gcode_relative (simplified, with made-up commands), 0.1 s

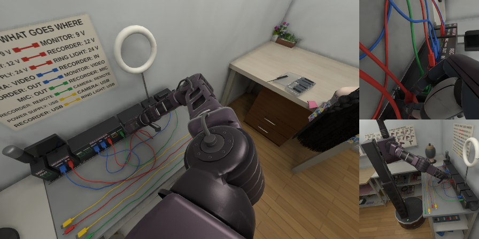R 530 -300 58, 59 -16 -79, 31 95 4, 1, tips 13 29 104, 18 48 106, 6 38 54, -8 35 48, -19 35 44. Base. Head -59 52. Camera 88 -68 698, 31 -53 -79, -86 -51 0

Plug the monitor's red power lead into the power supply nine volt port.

G91 G1 X1.6 Y-1.1 Z0.0 A0.0 B0.0 C0.0 S0.0
M100 (ring) -1.0 1.0 -0.8
M100 (little) -0.2 -0.1 -1.0
